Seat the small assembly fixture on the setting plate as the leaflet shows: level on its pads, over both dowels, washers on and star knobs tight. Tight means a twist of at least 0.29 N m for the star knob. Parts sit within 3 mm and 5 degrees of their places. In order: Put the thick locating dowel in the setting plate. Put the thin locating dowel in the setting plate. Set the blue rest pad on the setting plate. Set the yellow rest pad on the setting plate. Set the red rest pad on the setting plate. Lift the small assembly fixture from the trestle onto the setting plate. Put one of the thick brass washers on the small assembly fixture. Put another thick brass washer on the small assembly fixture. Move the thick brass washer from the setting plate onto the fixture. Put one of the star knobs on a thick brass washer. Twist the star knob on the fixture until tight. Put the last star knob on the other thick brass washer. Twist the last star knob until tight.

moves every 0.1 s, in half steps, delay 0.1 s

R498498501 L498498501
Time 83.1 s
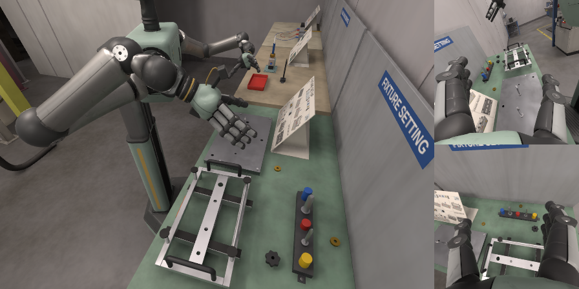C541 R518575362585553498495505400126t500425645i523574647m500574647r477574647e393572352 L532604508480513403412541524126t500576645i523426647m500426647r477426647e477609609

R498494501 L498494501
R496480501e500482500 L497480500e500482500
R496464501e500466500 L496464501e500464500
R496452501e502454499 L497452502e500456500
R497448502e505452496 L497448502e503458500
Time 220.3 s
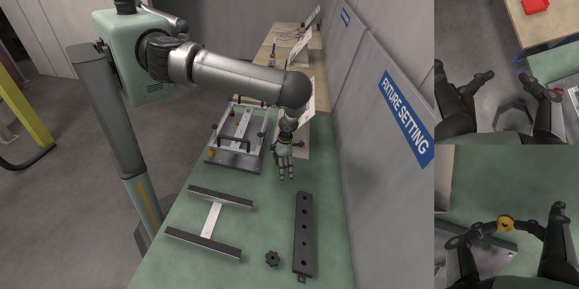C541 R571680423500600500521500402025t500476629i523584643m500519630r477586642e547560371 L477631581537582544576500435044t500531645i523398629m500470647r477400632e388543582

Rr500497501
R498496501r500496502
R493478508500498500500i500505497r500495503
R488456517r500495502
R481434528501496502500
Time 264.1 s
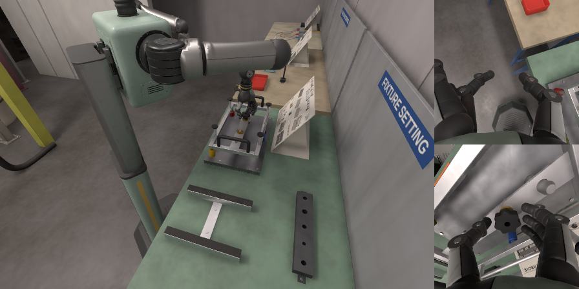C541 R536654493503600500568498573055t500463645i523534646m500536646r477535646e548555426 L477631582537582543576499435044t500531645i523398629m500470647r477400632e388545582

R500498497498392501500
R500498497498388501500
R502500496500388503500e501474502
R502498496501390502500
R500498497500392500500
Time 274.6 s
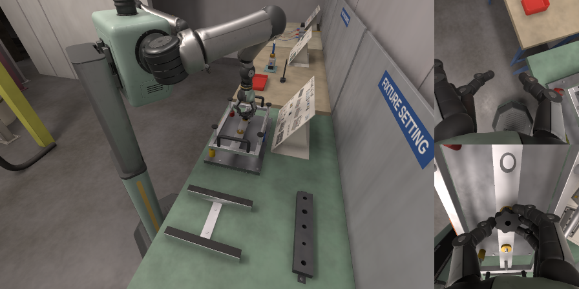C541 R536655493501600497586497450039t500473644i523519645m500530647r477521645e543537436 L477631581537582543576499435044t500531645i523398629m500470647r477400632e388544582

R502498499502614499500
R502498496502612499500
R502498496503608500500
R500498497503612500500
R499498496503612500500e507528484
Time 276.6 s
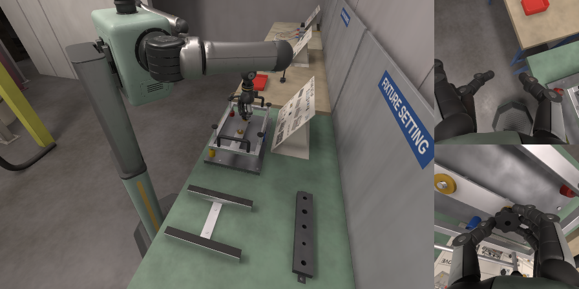C541 R537655492501600502505498600039t500473644i523518645m500530647r477520645e549556424 L477631581537582544576500435044t500531645i523398629m500470647r477400632e388544582

R497498502500608497500e495494517
R497498502499610498500t500514496i500497499m500488498r500496499
R497498502500610500500t500501500i500499500m500499500r500499500e494518512
R498498501500588500500t500499500i500501500m500501500r500501500
R497500500500544500500
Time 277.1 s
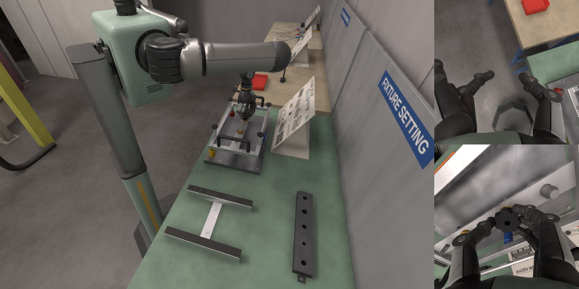C541 R536655492503600500581498559042t500471645i523518645m500531647r477521646e548558426 L477631582537582544576499435044t500531645i523398629m500470647r477400632e388544582

Rt500500499i500502500m500501500r500501500
Ri500502500m500501500r500501500
R499498498500500500500t500497500i500506500m500505500r500505500
Rt500492500i500515501m500507499r500513500
Rt500491500i500513501m500505499r500515500
Rt500495501m500501500r500509501
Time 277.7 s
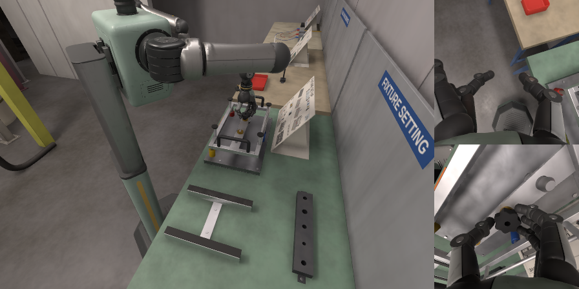C541 R536655493503600500583498555052t500466644i523528645m500536647r477529646e548558426 L477631582537582543576499435044t500531645i523398629m500470647r477400632e388544582

Rt500499500i500504501r500503501
R499498493m500497500
Rt500501500m500498500
R501500494r500499500
hold
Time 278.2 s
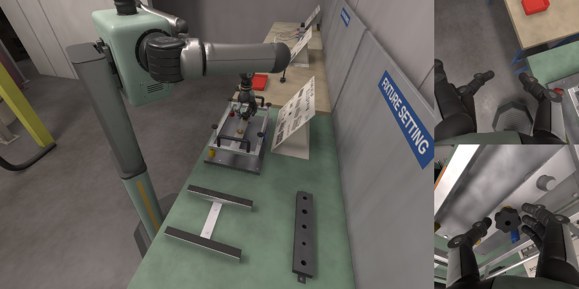C541 R536655492503600500583498555054t500464645i523535647m500535647r477535647e548558425 L477631582537582543576499435044t500531645i523398629m500470647r477400632e388544582

hold
R500498497500454500500
R500498497500406500500e501480502
R500498497500392500500
R499498496500390500500
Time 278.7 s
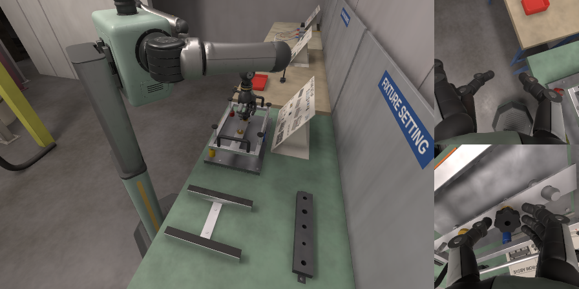C541 R537655492503600501542498591053t500464645i523535647m500535647r477535647e548555425 L477631582537582543576499435044t500531645i523398629m500470647r477400632e388544582

R501498494498390501500e500472503
R502498496498390501500
R502498499500388503500
R500498497498390501500e497474510
R500498497500390500500
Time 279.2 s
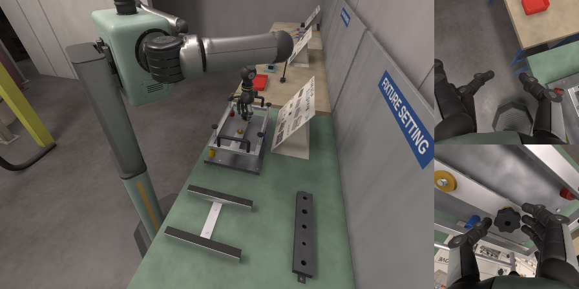C541 R537655492500600503451498587053t500464645i523535647m500535647r477535647e548548426 L477631582537582543576499435044t500531645i523398629m500470647r477400632e388544582

R500498497500390500500
R500498497498390501500e493470516
R502498499498388501500
R502498499498390501500
R502496499500390500500
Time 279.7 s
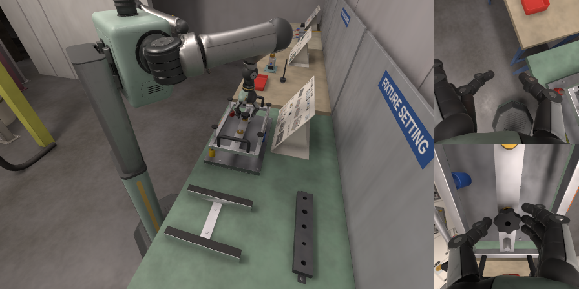C541 R537655492498600501400498500053t500464645i523535647m500535647r477535647e546540430 L477631581537582543576499435044t500531645i523398629m500470647r477400632e388544582

R499498498501390502500
R499498498498388501500e493490516
R498498497498388501500e494502515
R499498498500388500500e496502511
R500500497500390500500e494500512
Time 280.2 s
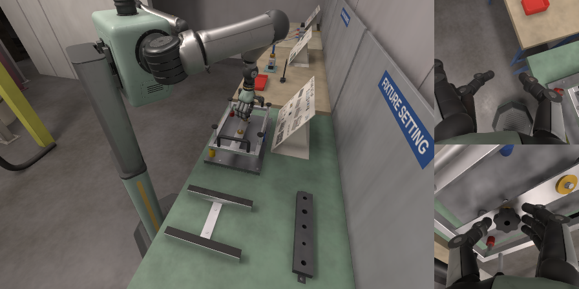C541 R537655492497600499450497413053t500464645i523535647m500535647r477535647e544538434 L477631582537582543576499435044t500531645i523398629m500470647r477400632e388544582

R498500497498390501500e496506511
R498498497498390501500
R498498497500390500500e496500508
R498498497500390500500e498502504
R499498496498390501500e500506503
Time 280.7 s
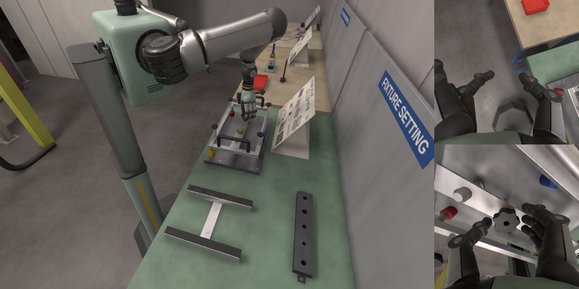C541 R536655492500600497551497414053t500464645i523535647m500535647r477535647e543537436 L477631582537582543576499435044t500531645i523398629m500470647r477400632e388544582

R500498497498390501500e502504499
R499500496500390500500t500501500i500498500m500498500r500498500
R499500496500390500500t500505500i500495500m500495500r500495500e493484508
R498496497498398501500t500508500i500492500m500491500r500492500
R498498497498436501500t500511500i500489500m500489500r500489500
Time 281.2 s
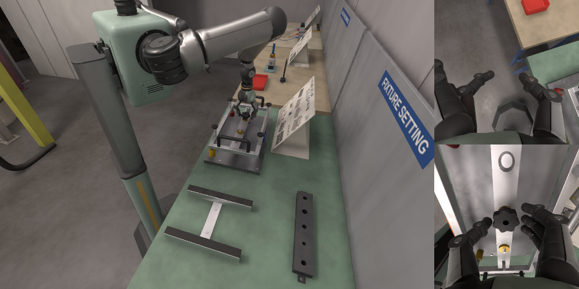C541 R536655492503600498600498510046t500467645i523531647m500531647r477531647e542534437 L477631582537582543576499435044t500531645i523398629m500470647r477400632e388544582

R500498497t500503500i500498500m500498500r500498500
Rt500511497i500496499m500495498r500496499
Rt500521492i500493497m500489496r500493497
Rt500525491i500490497m500486496r500489497
Rm500485496
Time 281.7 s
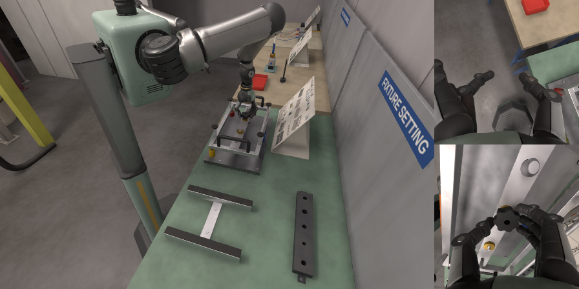C541 R536655492502600498598498519040t500472644i523522645m500530646r477522645e542533437 L477631582537582543576499435044t500531645i523398629m500470647r477400632e388544582

R503496498502524499500t500525491i500491498m500480495r500493498
R503498498502568499500
R504498499502600499500
R504498499502608499500r500495499
R503498498502610499500
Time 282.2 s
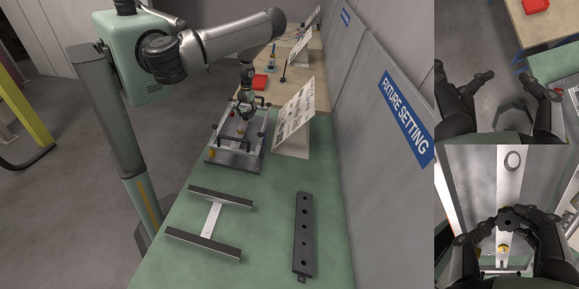C541 R536655492502600497594498466039t500473644i523520645m500530646r477519644e544539435 L477631582537582543576499435044t500531645i523398629m500470647r477400632e388544582

R505498496502610499500
R505498496502612499500
R505498496502612499500
R503498495502612499500e504524489
R503498495502612499500
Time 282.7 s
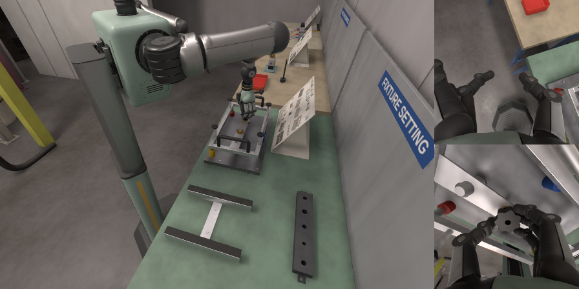C541 R536655493498600498509498400039t500473644i523520645m500530646r477518645e547547431 L477631582537582543576499435044t500531645i523398629m500470647r477400632e388544582

R502498493500610500500
R502498493500608500500
R501498492502608499500
R501498492502612499500
R498498491502610499500
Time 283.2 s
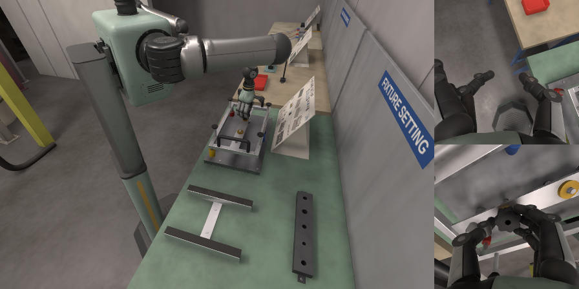C541 R537655493497600500425498434039t500473644i523520645m500530646r477518645e548555425 L477631582537582543576499435044t500531645i523398629m500470647r477400632e388544582

R498498491500610497500e502506496
R498500491499610498500e500498500
R497498493500612500500e501508492
R497498493502610499500e501502494
R495500494502610499500e500506500
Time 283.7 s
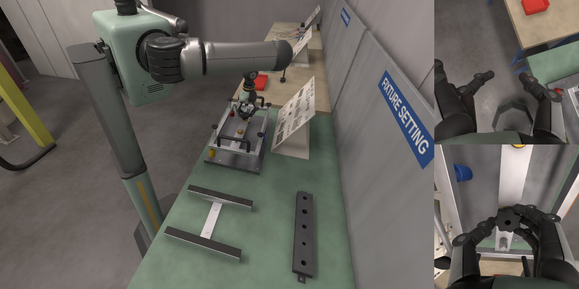C541 R537655492498600503408497540039t500473644i523519645m500530646r477519645e549556423 L477631582537582543576499435044t500531645i523398629m500470647r477400632e388544582

R496500495502610499500i500494498m500479495r500493498e500502503
R496498498502610499500e499498506
R497500500500612500500i500498499r500490496e497500510
R501498502500612497500i500501500r500487496e496502511
R503500500499588498500
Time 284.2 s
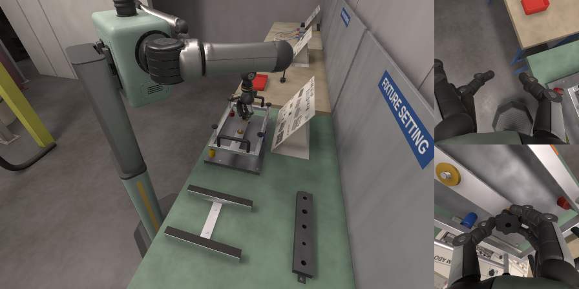C541 R536655492501600503477498597039t500474644i523515643m500530647r477523646e549556424 L477631581538582543576499435044t500531645i523398629m500470647r477400632e388544582

R503500500500544500500
Ri500503502m500478494
R506498498
hold
R506500498502522499500i500501500e499486508
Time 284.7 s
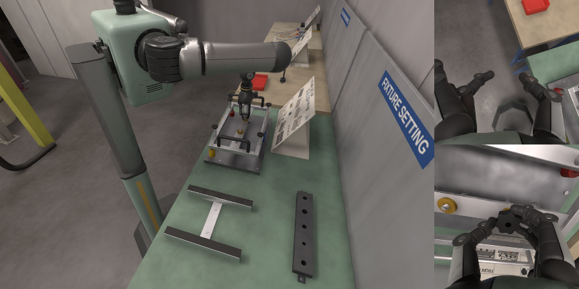C541 R536655492501600502505498600039t500474644i523516645m500530647r477523646e549557424 L477631581537582544576499435044t500531645i523398629m500470647r477400632e388544582

R506498498502556499500e499486511
R504498499502578499500
R503498498502584499500e497496512
R502498499502586499500t500523492i500498500e497490515
R503498498500588497500
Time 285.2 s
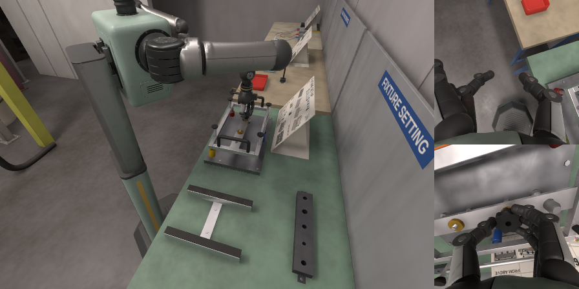C541 R536655492502600501557498582039t500474644i523516644m500530647r477522646e548555426 L477631582537582544576499435044t500531645i523398629m500470647r477400632e388544582

R506498495499570498500i500501500r500486495
R503498495500534500500
hold
hold
hold
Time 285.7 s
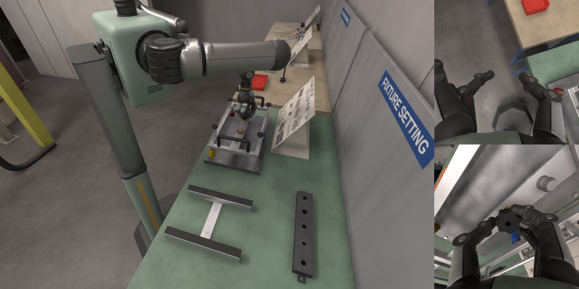C541 R536655492503600500584498555039t500474644i523516644m500530647r477521645e548557426 L477631582537582543576499435044t500531645i523398629m500470647r477400632e388544582

Rt500512496m500489497r500494498
Rt500499500m500499500r500499500
Rm500501500r500501500
Ri500501500
Rt500500499i500502500m500501500r500501500
Rt500499500m500501500r500501500
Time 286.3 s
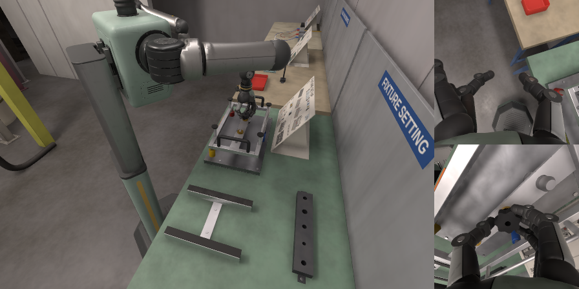C541 R536655492503600500584498553043t500471644i523516644m500532647r477522645e548557426 L477631582537582543576499435044t500531645i523398629m500470647r477400632e388544582

Rt500496500i500507501m500505500r500506500
Rt500491501i500518502m500507500r500514501
Rt500489501i500523502m500507500r500514501
Rt500493501i500520501m500504500r500509501
Rt500497500i500507500m500500499
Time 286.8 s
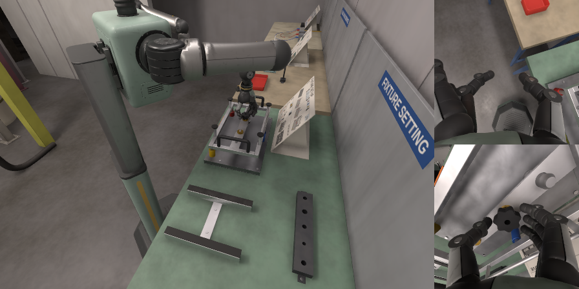C541 R537655492503600500585498553059t500462645i523538646m500539647r477536647e548557426 L478631581537582543576499435044t500531645i523398629m500470647r477400632e388544582

Ri500499500m500498499
hold
Rm500499500
hold
hold
R500486497
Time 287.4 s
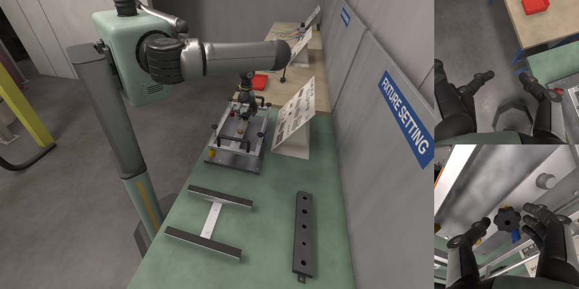C541 R537655492503600499585498553058t500461645i523537646m500537646r477537647e548557426 L477631582537582543576499435044t500531645i523398629m500470647r477400632e388544582

R499466496e501472502
R502450480502494499500e507448484
R510446451502482499500e514448453
R516450418502470499500e519456418
R522458396502462496500e518464394
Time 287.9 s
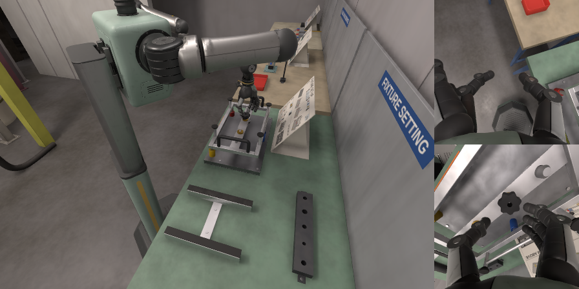C541 R539643483504600501577496564058t500461645i523537646m500537647r477537647e551545415 L477631582537582543576499435044t500531645i523398629m500470647r477400632e388544582

R526462382502456493500e509456380
R524464383503454490500e498454379
R522464383501452489500e487462375
R519470383497448487500
R516478382495446484500
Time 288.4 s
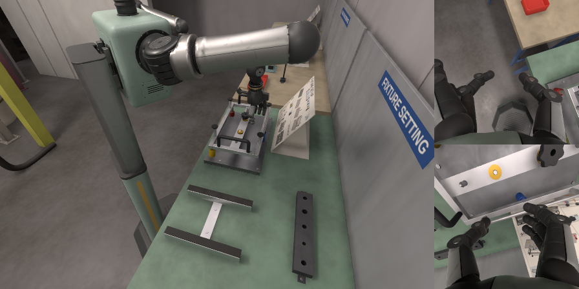C541 R546634451513599507540488591058t500461645i523537646m500537647r477537647e549536380 L477631581537582543576499435044t500531645i523398629m500470647r477400632e388544582

R515486378491444482500
R513494379485442481500
R511504379481440482500
R506510380479438483500
R505518381473438486500
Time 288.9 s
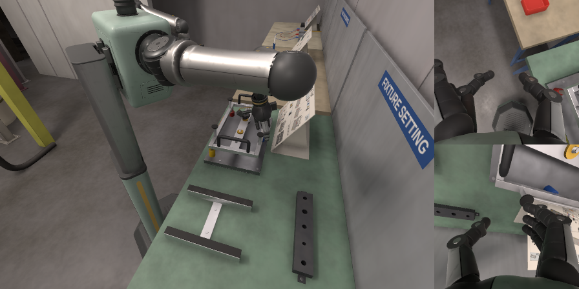C541 R550634415528596505478501598058t500461645i523537646m500537647r477537647e533545344 L478631581537582543576499435044t500531645i523398629m500470647r477400632e388544582

R502526381470438488500
R500532385468438492500
R498534389468440498500e411528433
R499534383467440503500e409508444
R500534382469440507500e408494453
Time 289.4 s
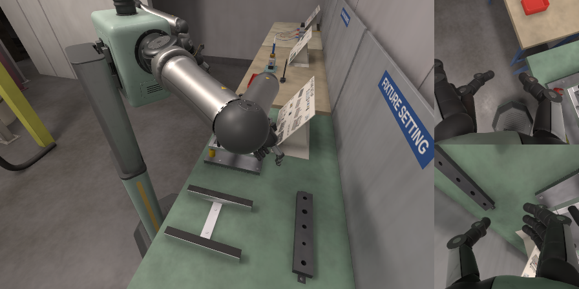C541 R551643382530595494429527565058t500461645i523537646m500537647r477537647e507555322 L477631581537582544576500435044t500531645i523398629m500470647r477400632e388544582

R500534382470438511500e413498459
R500530388474438513500
R497530384478440517500
R496528383481440521500e442496482
R493526385486440521500e450494486
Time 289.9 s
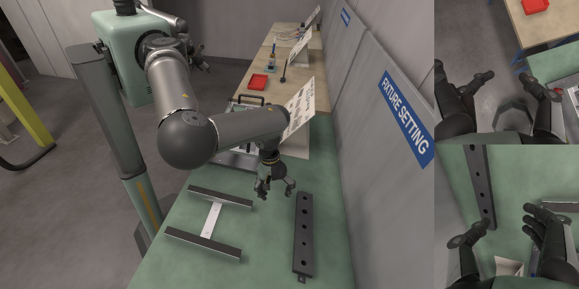C541 R551651353522597489404523516058t500461645i523537646m500537647r477537647e486553314 L477631581537582544576500435044t500531645i523398629m500470647r477400632e388544582

R490524382491440520500e457488491
R488520379493442521500e468486492
R483516380498442520500e479484496
R481514380499444518500e490484497
R480508383501448514500e497484500
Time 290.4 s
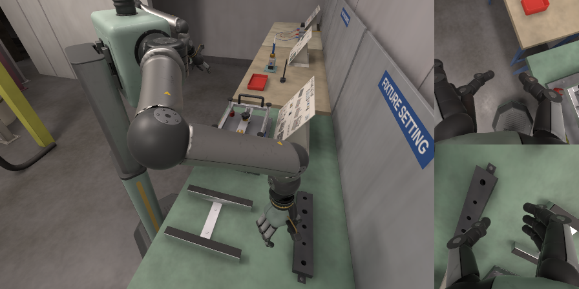C541 R547657316507599493410504457058t500461645i523537646m500537647r477537647e478550312 L477631581537582544576500435044t500531645i523398629m500470647r477400632e388544582

R478506379504450512500e507484502
R476506383506454511500e518486503
R473504380505456509500e527486504
R477512391505460506500e535498505
R481526413502466503500
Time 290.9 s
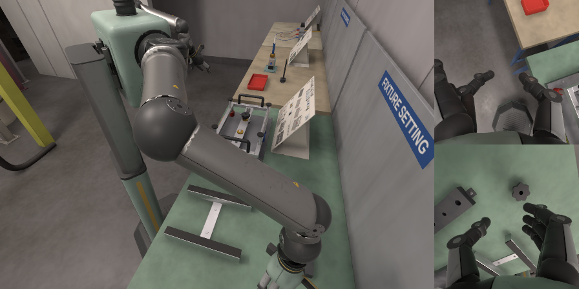C541 R541661285500600500434500425058t500461645i523537646m500537647r477537647e484547313 L478631581537582544576500435044t500531645i523398629m500470647r477400632e388544582

R488532440501478502500
R493532472500490500500
R496522495
hold
hold
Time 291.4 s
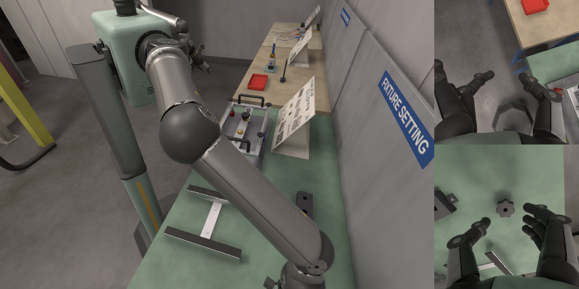C541 R540667280500600501440500420058t500461645i523537646m500537647r477537647e490550315 L478631581537582544576500435044t500531645i523398629m500470647r477400632e388544582

hold
hold
hold
hold
R498498504
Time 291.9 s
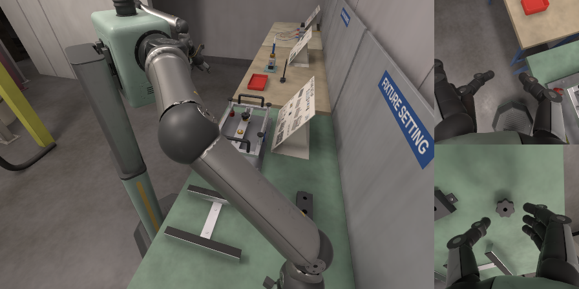C541 R540667280500600500440500420058t500461645i523537646m500537647r477537647e490550315 L478631581537582544576500435044t500531645i523398629m500470647r477400632e388544582

R497498505
hold
hold
hold
R498512501500516500500
R498526501500532500500
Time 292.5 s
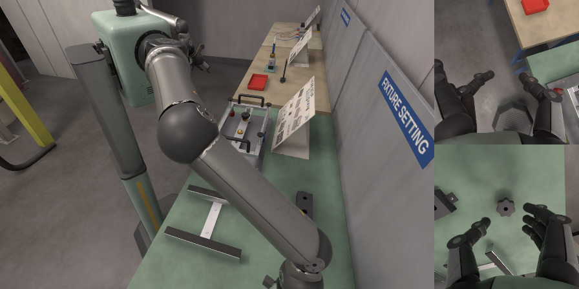C541 R540667280500600500439500421058t500461645i523537646m500537647r477537647e490551315 L478631581537582544576500435044t500531645i523398629m500470647r477400632e388544582

R500536503499542498500
R498538504499542498500
R497536502500528500500e508532507
R497530500500514500500t500502500i500498500m500498500r500498500e508530507
R499526498t500505500i500495500m500495500r500495500e502534506
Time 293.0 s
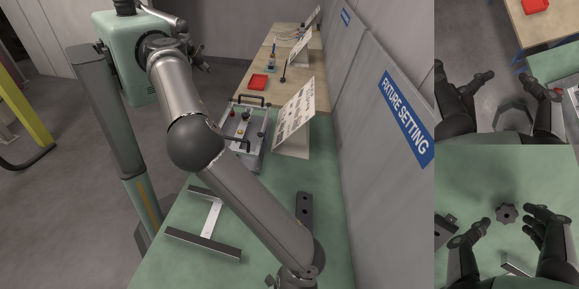C541 R540678281500600501417500445058t500461645i523537646m500537647r477537647e493559316 L478631581537582544576500435044t500531645i523398629m500470647r477400632e388544582

R498522501t500509500i500492500m500492500r500491500e495540504
R497512502t500511500i500489500m500489500r500489500e494526502
Rt500512500i500489500m500489500r500489500e496510501
Rt500505499i500498500m500497500r500497500
Rt500512496i500497499m500494498r500497498
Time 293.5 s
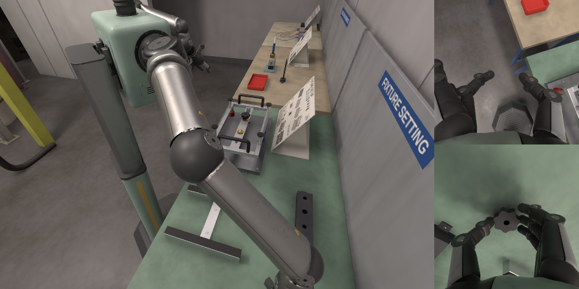C541 R540682281500600500416500446041t500470646i523525646m500529647r477524647e492564317 L478631581537582544576500435044t500531645i523398629m500470647r477400632e388544582

Rt500519493i500495497m500489496r500494497
Ri500493497m500486496
Rt500519494i500492498m500481495r500491498
Rm500479495
R497486502
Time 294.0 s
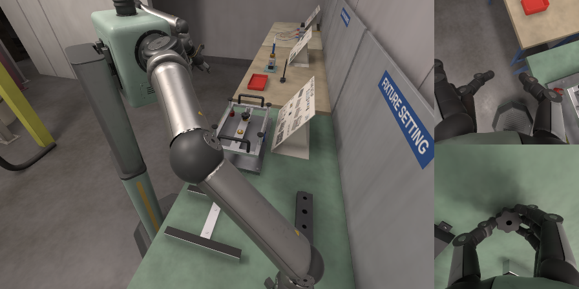C541 R540682281500600500416500446039t500474644i523521645m500531647r477522645e492564317 L478631581537582544576500435044t500531645i523398629m500470647r477400632e388544582

R496476501i500496499
R497466500
R497460500
R496460501
R497464502
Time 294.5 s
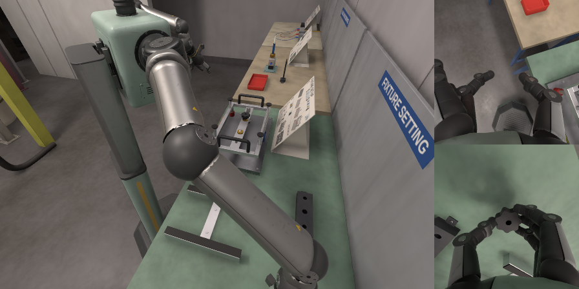C541 R540674281500600500416500446039t500474644i523520645m500531647r477521645e488559315 L478631581537582544576500435044t500531645i523398629m500470647r477400632e388544582

R498476501
hold
hold
hold
R495492522500494500500
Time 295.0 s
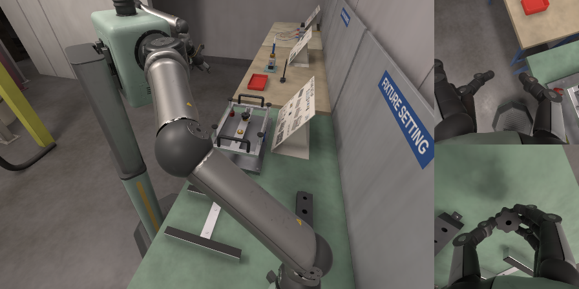C541 R540671281500600500416500445039t500474644i523520645m500531647r477521645e487558315 L478631581537582544576500435044t500531645i523398629m500470647r477400632e388544582

R493482549499488498500e461492490
R492470576498480497500e444486488
R492460593498472497500e448478490
R494458602496466495500e455478492
R495460606498464494500e458482495
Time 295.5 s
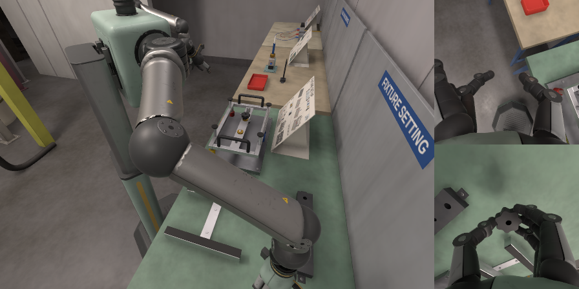C541 R539664299502600498428500431039t500474644i523520645m500531647r477521645e474553312 L477631581537582544576500435044t500531645i523398629m500470647r477400632e388544582

R501460610497462493500e469482497
R501462607494460492500e483486498
R503462610495456491500e492488499
R506462610495454491500e503492500
R509464608495452491500e516496500
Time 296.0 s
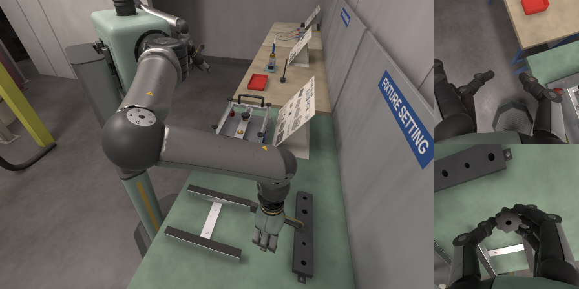C541 R540653329511599495459500409039t500474644i523520645m500531647r477521645e470549312 L478631581537582544576500435044t500531645i523398629m500470647r477400632e389544582

R515466611497450490500e527496502
R518468609497452490500e538500503
R519468607500452490500e542502505
R521470606501450492500e552504507
R524472607501448492500e563506508
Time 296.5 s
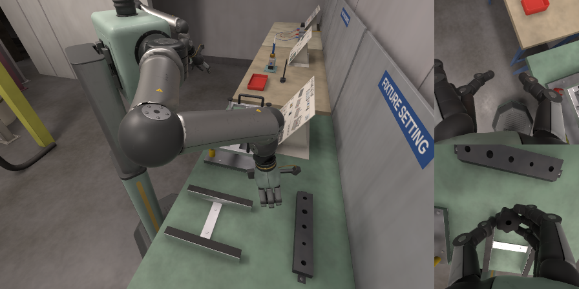C541 R545644359523597499505498400039t500474644i523520645m500531647r477521645e480549313 L478631581537582544576500435044t500531645i523398629m500470647r477400632e388544582

R524472607499450493500e575508517
R521472609499448496500e586508524
R519474610500448497500
R513474610502448499500
R503476610501448502500
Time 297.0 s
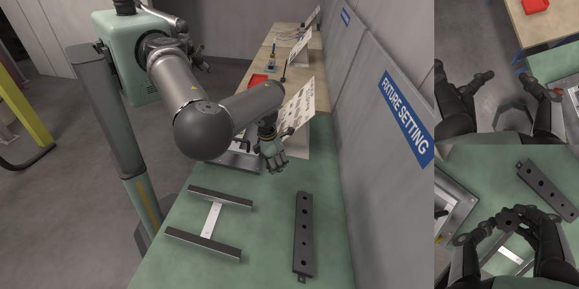C541 R552637389525596511552496415039t500474644i523520645m500531647r477521645e503550320 L478631581537582544576500435044t500531645i523398629m500470647r477400632e388544582

R495478612497448502500
R485480612495448504500
R475484610497450505500
R465488610494452505500
R455490607493456503500e596496607
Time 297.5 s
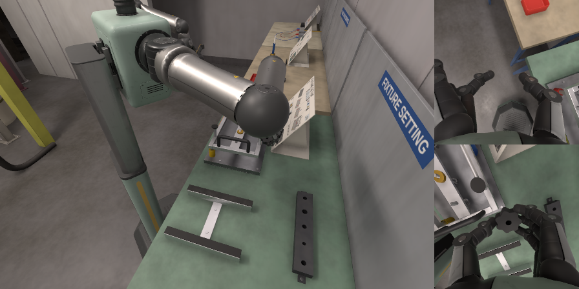C541 R548632420514597518586496450039t500474644i523520645m500531647r477521645e530551340 L478631581537582544576500435044t500531645i523398629m500470647r477400632e388544582

R445492608491460505500e592480628 Le502498499
R437500604485462507500e585464655
R433514605479462506500e576466682
R432532598478464505500e553486691
R447560568483476504500e527496655
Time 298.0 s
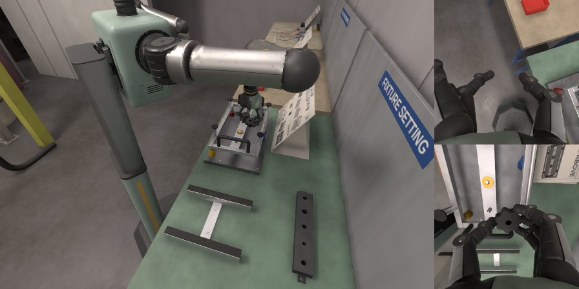C541 R532634450504600506599497486039t500474644i523520645m500531647r477521645e551545384 L478631581537582544576500435044t500531645i523398629m500470647r477400632e388544582

R470576529488488502500e508496603
R488560504e502504550
R496536495t500518495i500497500m500479494r500494499
R499516493
hold
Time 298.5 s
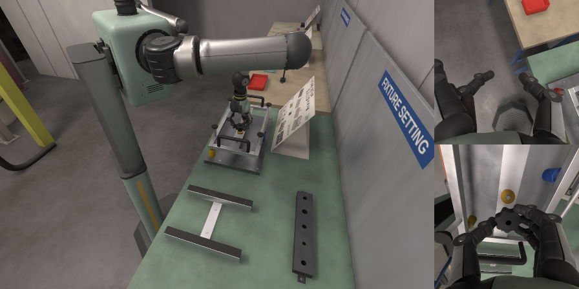C541 R526649456502600499600498495039t500474644i523521645m500531647r477521646e553546398 L477631581537582544576500435044t500531645i523398629m500470647r477400632e388544582

hold
hold
R500500513
R503504523498500501500
R504504527497500500500
